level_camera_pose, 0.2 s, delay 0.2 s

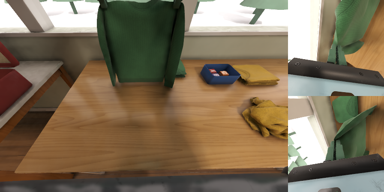R 114 42 461, -1 79 61, 0 61 -79, 4. L -138 41 455, 0 79 61, 2 61 -79, 4. Base. Head -1 50. Camera 420, 0 76 65, 100 0 0
R528511365499579561500561421004 L465510364500579561502561421004 B500500500 E500500

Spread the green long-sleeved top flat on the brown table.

R528502365499574567500567426000 L465501364499574567501567426000
